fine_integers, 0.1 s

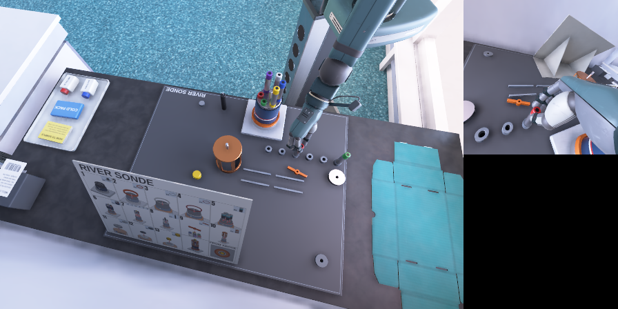R 405 -341 92, 26 10 -96, 37 -93 0, 10, tips 15 33 124, 24 58 126, 6 58 125. Base. Camera 621 -610 732, -35 7 -93, 25 97 -2
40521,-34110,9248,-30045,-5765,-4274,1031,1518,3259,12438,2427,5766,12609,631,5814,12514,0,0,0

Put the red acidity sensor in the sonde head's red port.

40416,-34086,10187,-30036,-5772,-4277,0,1630,4469,12059,2214,4917,12308,628,5366,12324,-1,-1,4
